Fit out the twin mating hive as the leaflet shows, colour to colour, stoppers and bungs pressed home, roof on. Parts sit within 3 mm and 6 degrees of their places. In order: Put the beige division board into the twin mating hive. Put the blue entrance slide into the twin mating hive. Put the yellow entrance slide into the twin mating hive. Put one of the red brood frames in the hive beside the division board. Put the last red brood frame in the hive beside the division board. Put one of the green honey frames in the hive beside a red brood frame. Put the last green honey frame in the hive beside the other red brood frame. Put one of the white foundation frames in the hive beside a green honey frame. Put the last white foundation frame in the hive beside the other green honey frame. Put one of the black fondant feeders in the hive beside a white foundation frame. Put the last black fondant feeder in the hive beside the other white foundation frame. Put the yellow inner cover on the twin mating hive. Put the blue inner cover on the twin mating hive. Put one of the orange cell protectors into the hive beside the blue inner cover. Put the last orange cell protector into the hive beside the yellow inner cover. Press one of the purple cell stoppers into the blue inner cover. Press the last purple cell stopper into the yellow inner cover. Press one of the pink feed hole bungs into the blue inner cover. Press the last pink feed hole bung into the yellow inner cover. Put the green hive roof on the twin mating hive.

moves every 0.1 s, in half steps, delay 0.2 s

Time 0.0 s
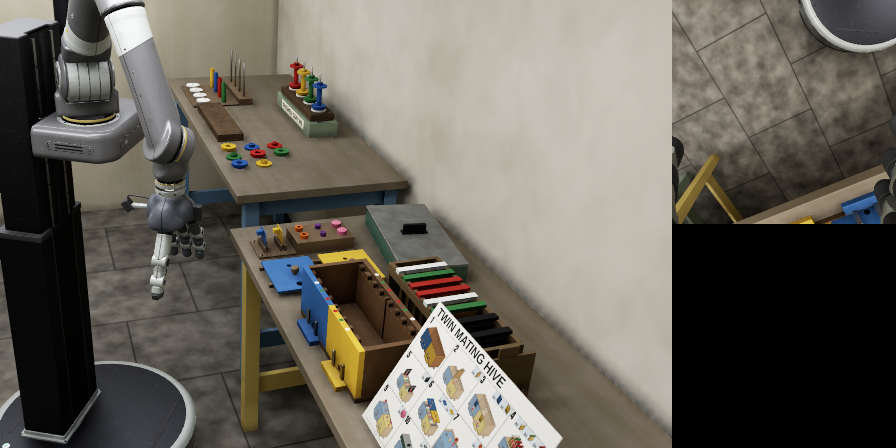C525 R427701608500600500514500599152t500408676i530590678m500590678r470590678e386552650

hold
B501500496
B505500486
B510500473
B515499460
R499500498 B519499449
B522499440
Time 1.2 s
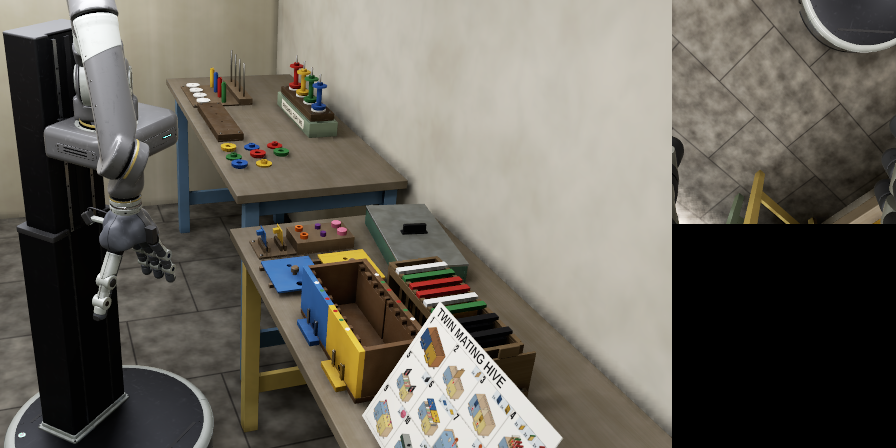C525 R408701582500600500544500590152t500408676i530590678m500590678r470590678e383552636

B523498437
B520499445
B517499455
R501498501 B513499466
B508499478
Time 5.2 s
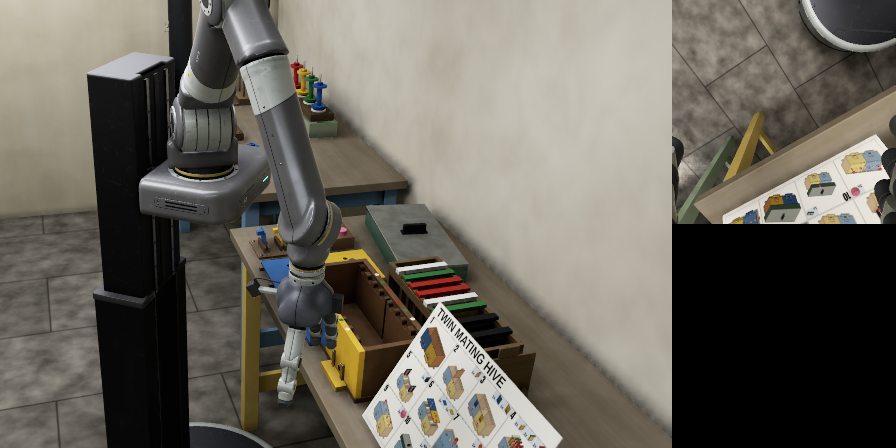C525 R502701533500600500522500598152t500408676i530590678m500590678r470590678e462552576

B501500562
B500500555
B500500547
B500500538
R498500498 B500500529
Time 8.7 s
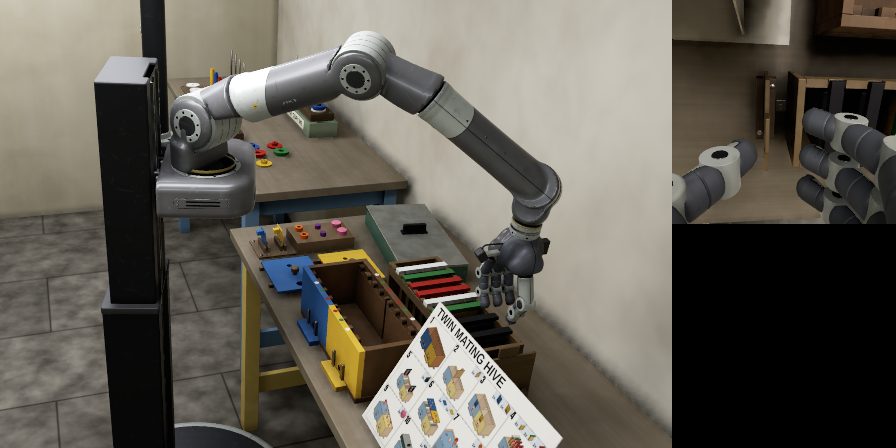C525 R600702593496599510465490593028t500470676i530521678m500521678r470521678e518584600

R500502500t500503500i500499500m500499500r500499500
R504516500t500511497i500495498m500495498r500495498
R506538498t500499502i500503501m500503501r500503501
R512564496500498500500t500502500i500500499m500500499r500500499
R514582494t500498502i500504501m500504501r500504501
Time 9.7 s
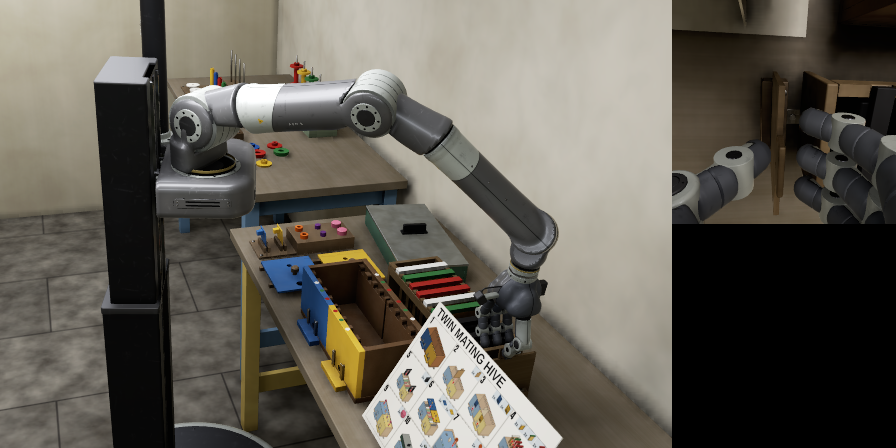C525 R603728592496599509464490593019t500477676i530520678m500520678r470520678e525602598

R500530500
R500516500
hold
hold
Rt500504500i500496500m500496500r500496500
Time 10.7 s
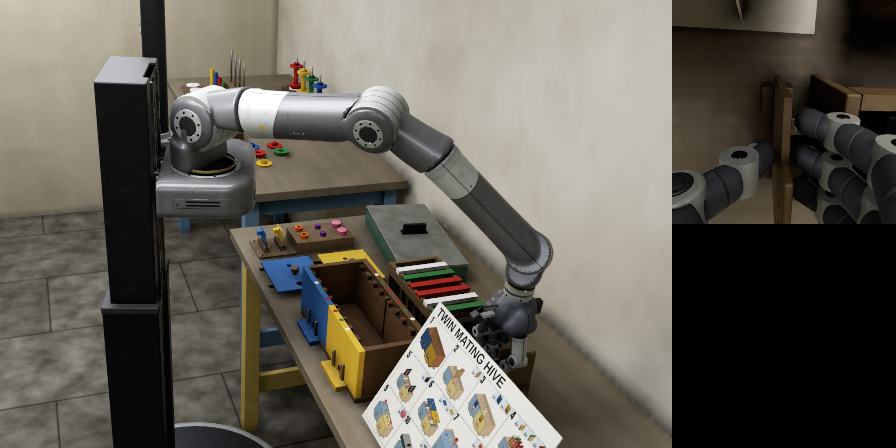C525 R603736591497600509464490593011t500482676i530516678m500516678r470516678e527609598

Rt500505500i500495500m500495500r500495500
Rt500501500i500495500m500495500r500495500
Rt500504498i500499499m500499499r500499499
Rt500512495i500496498m500496498r500496498
Rt500519491i500493496m500493496r500493496
Rt500519490i500491496m500491496r500491496
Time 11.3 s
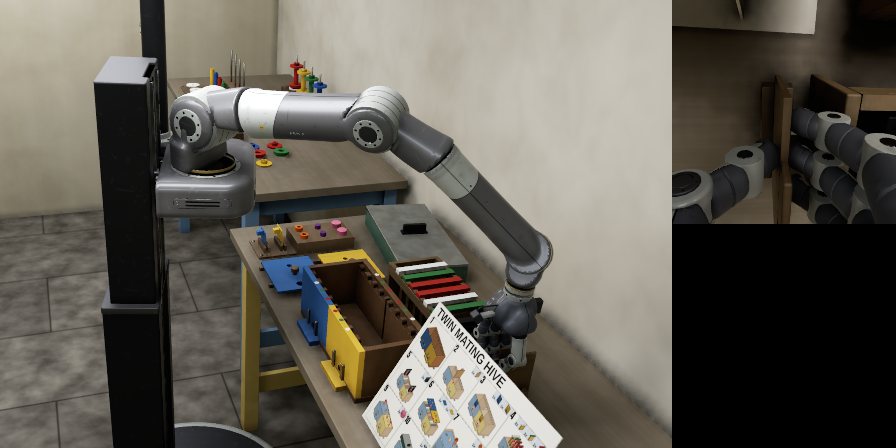C525 R603736591497600509464490593003t500485677i530511678m500511678r470511678e527609598

Rt500519491i500490496m500490496r500490496
hold
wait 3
R500498502
hold
hold
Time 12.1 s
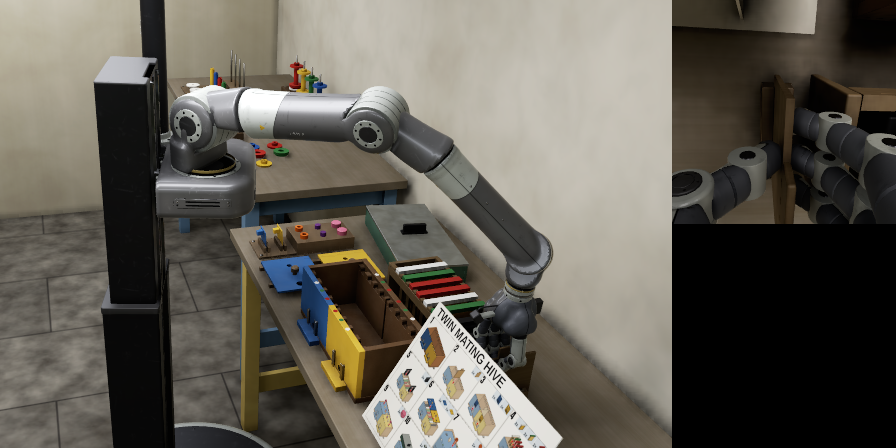C525 R603737591497600509464490593000t500487675i530511678m500511678r470511678e527609598

R500500500
hold
R500496500
R500480500
R500460500
R500436500
R498416500
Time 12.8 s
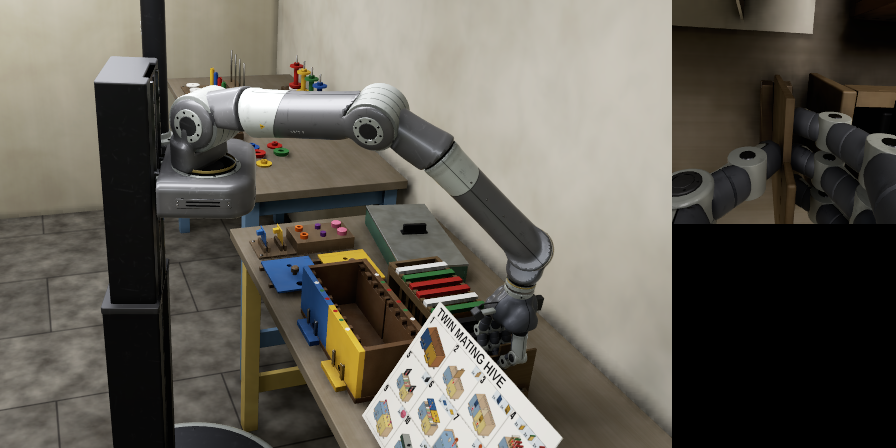C525 R604733592497600509464491593000t500487675i530511678m500511678r470511678e527608598

R500402500
R498398502
R494400504
R484406510
R458428523
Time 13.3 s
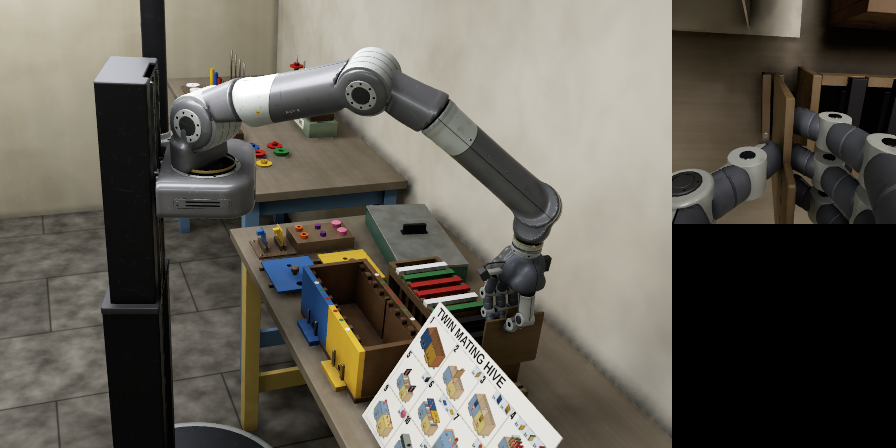C525 R603709592497600509464491593000t500487675i530511678m500511678r470511678e522592599

R431456537
R415480544
R411494548
R411502548
R411502548502500502500
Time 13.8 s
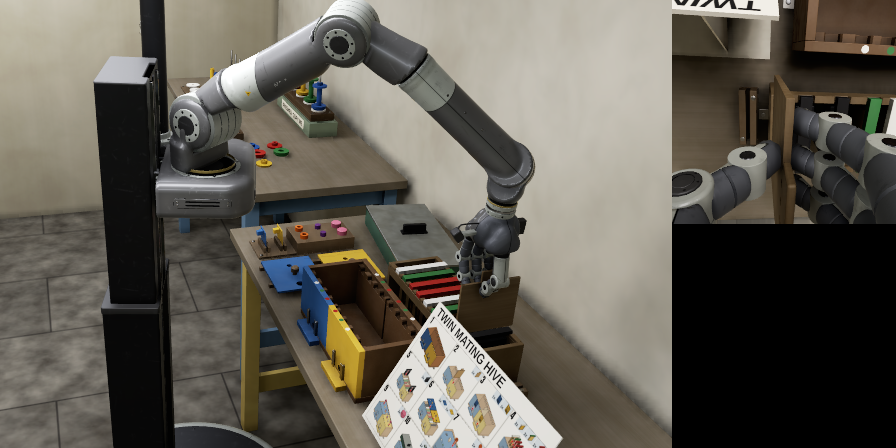C525 R587695601497600509464491593000t500487675i530511678m500511678r470511678e510571602

R411500548
R411500548
R411502548
R411502548
R411500548
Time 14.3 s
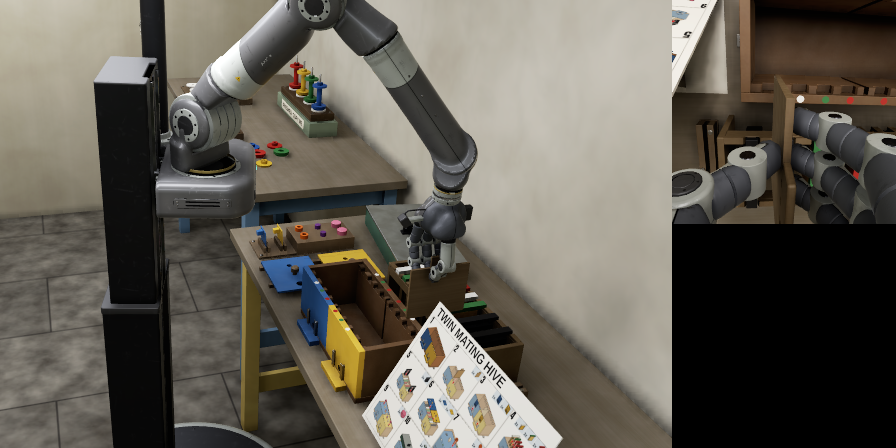C525 R562696614497600509464491593000t500487675i530511678m500511678r470511678e498556607

R411500548
R413500548
R413502548
R417502544
R427502539
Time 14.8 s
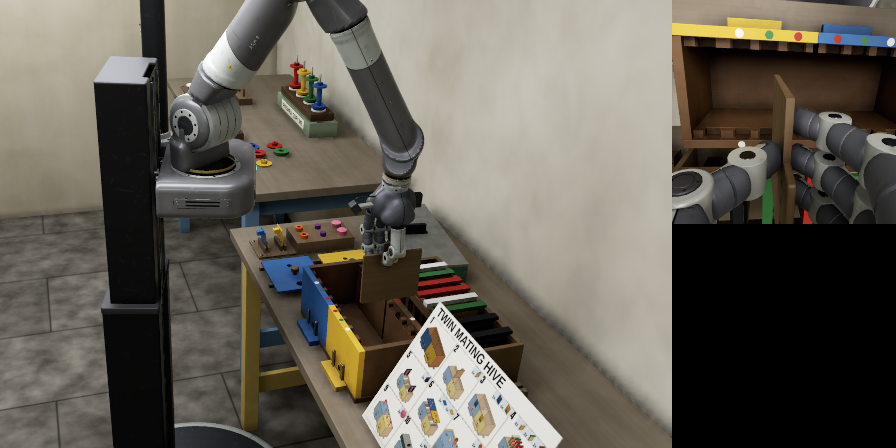C525 R537696627497600509464491593000t500487675i530511678m500511678r470511678e486545614

R451510527
R476516514
R492512506
R498504500502502502500
hold
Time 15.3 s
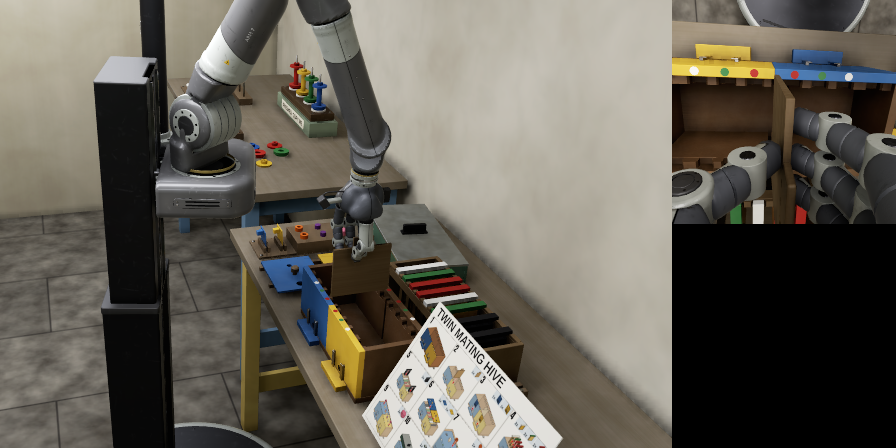C525 R523699635497600509464490593000t500487675i530511678m500511678r470511678e481541619

R500500500
R502502500
R510506500500498500500
R516510500
R514514500
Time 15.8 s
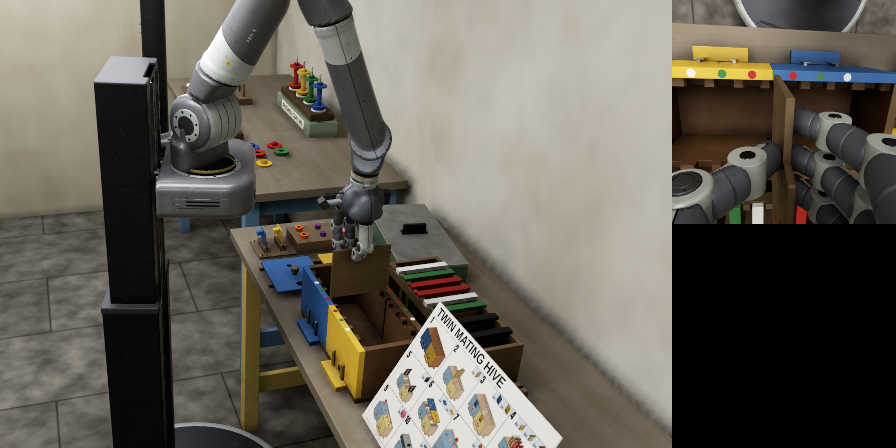C525 R524699635496599510465489593000t500487675i530511678m500511678r470511678e482542618

R510514500
R504512502
R500512502
R500512500
R500512498
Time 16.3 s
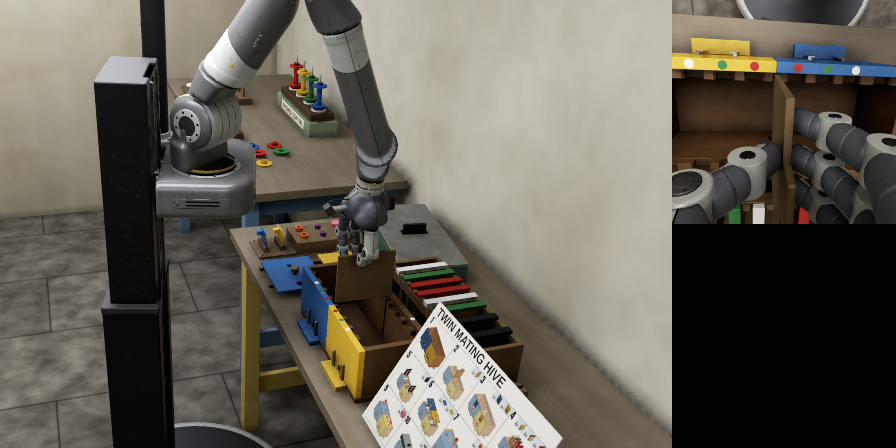C525 R526703635496599510464489593000t500487675i530511678m500511678r470511678e487545617

R500512500
R500512502
R500510500
R500508498
R500506500
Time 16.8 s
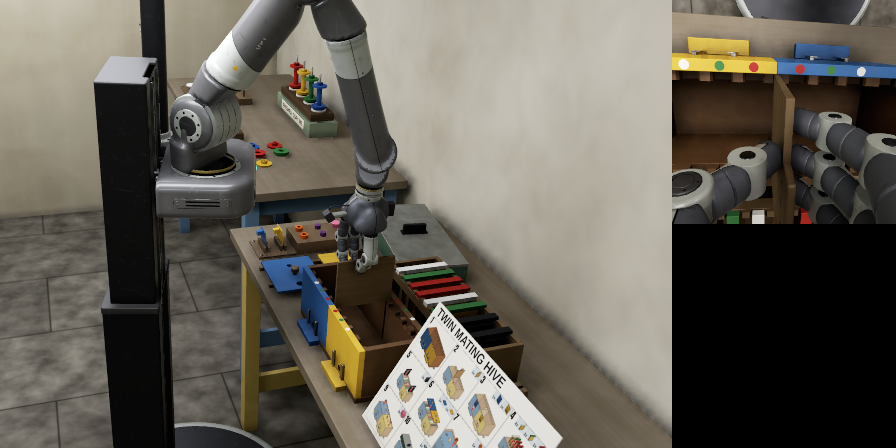C525 R526706635496599510464489593000t500487675i530511678m500511678r470511678e491547617

R500502500
hold
hold
R500516500
R500536500
R500556500
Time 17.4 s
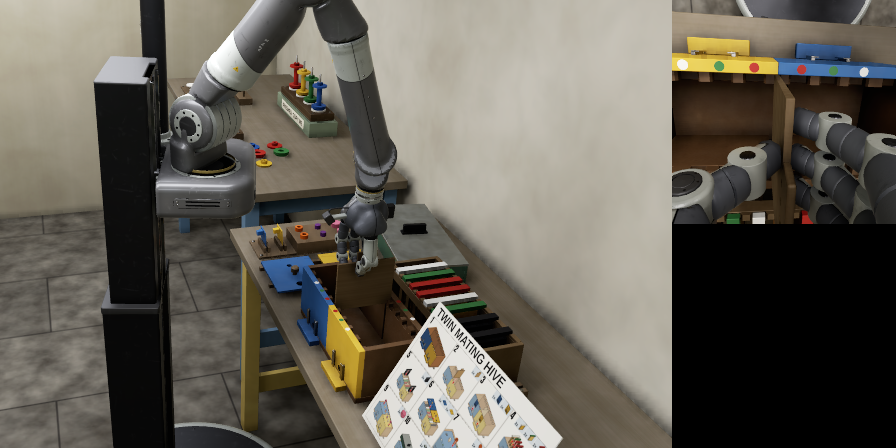C525 R526707635496599510464489593000t500487675i530511678m500511678r470511678e492548617

R500566500
R500570500
R500568500
R500554500t500517492
R498540500
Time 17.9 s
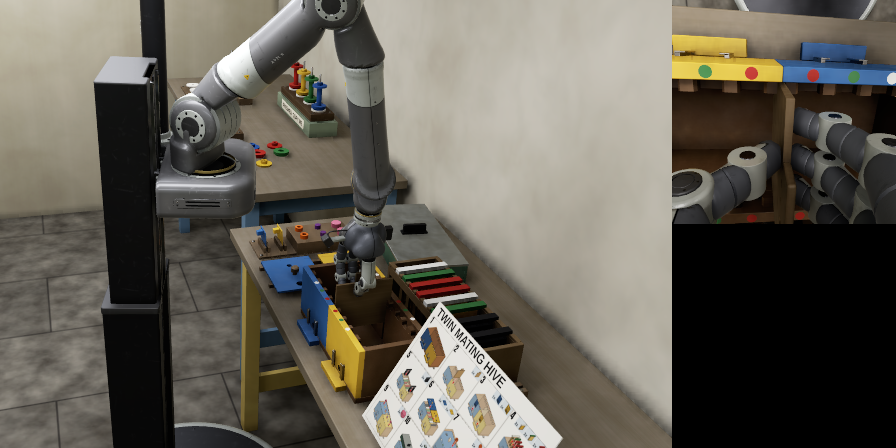C525 R526723635496599510465489593000t500487675i530511678m500511678r470511678e506559617

R498528500
R500520500
R500510500
hold
hold
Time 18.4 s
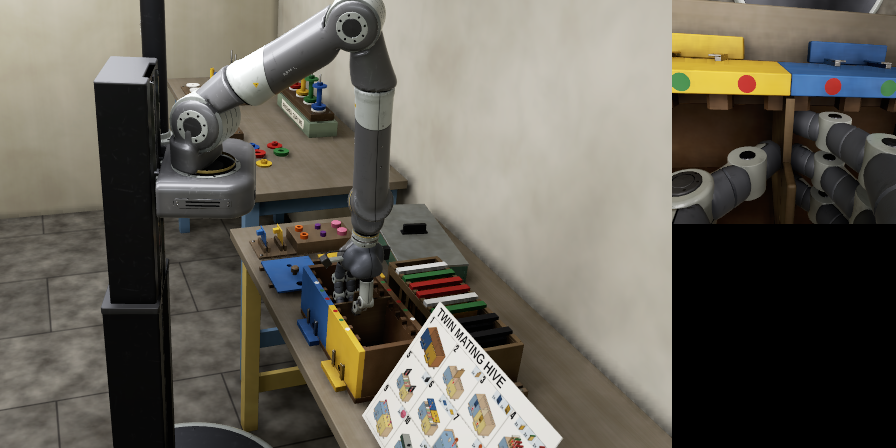C525 R526734635496599510465489593000t500487675i530511678m500511678r470511678e514568618

Rt500513494i500493497m500492497r500492497
Rt500504498i500497499m500497499r500497499
Rt500499500i500501500m500501500r500501500
Rt500498500i500502500m500502500r500502500
Rt500497500i500504500m500504500r500504500
Rt500496500i500504500m500504500r500504500
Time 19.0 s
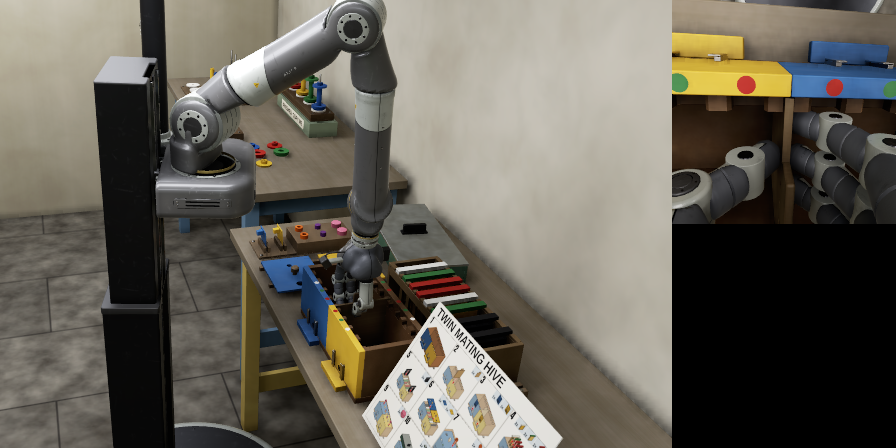C525 R526734635496599510465489593003t500486676i530512678m500512678r470512678e515568618

Rt500494500i500506500m500506500r500506500
hold
hold
Rt500498500
R500496500
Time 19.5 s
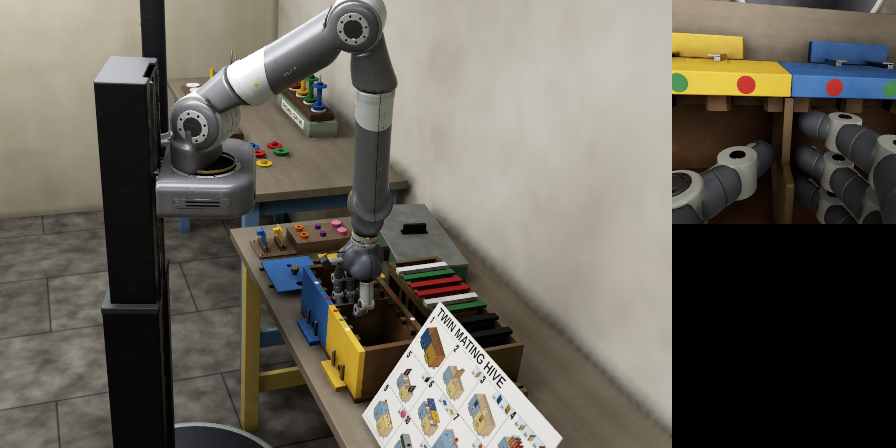C525 R526734635496599510465489593016t500480676i530519678m500519678r470519678e515568618

R500484500
R500470500
R500450500
R500434498
R498432500e444448493
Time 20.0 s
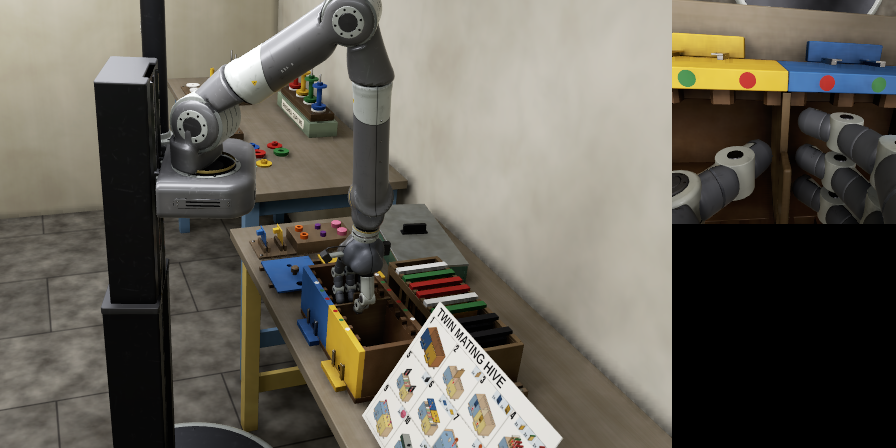C525 R526729635496599510464489593017t500478676i530519678m500519678r470519678e512565618

R500438500e448454497
R500454500e458468497
R500470500e472480497
R500486500e488492498
Re498498498
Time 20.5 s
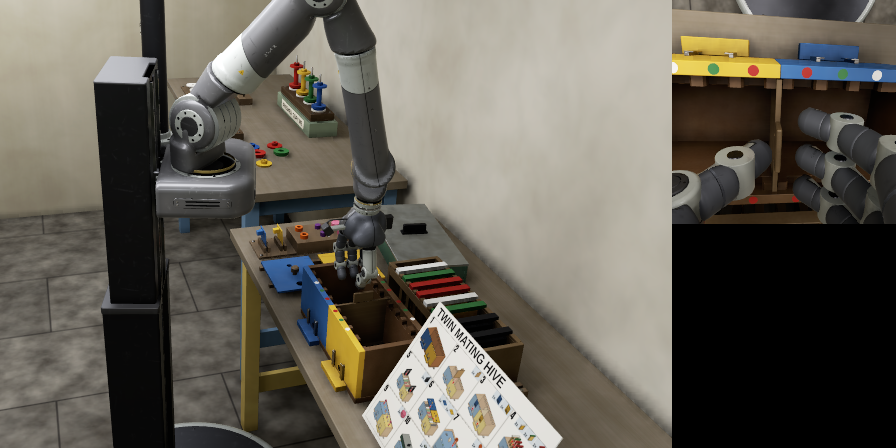C525 R526713635496599510464490593018t500478676i530519678m500519678r470519678e498552617

hold
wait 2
Rt500494502i500509503m500506502r500509503
Rt500476507i500538506m500525506r500538506
Rt500453506i500570499m500550505r500570499
Rt500439499i500581485m500557499r500581485
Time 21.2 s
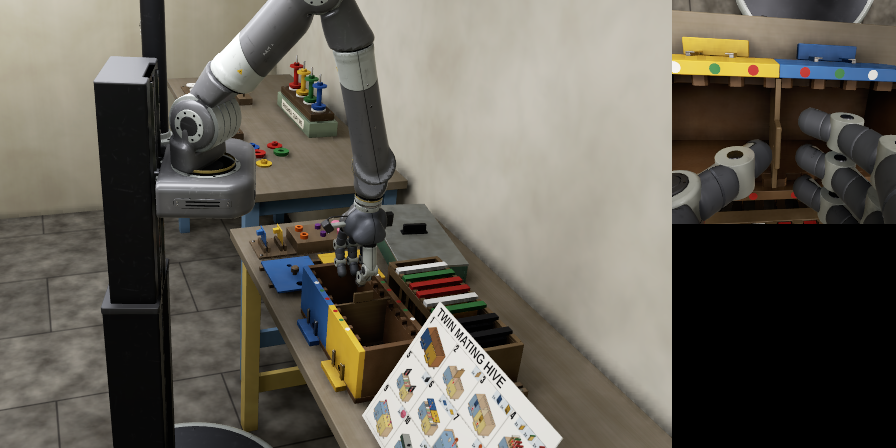C525 R526712635496599510465489593019t500477676i530521679m500520678r470521679e496551617

Rt500451495i500560480m500547494r500559480
Rr500531484
Rt500486495i500516489r500516489
Rt500493497i500512490r500513490
hold
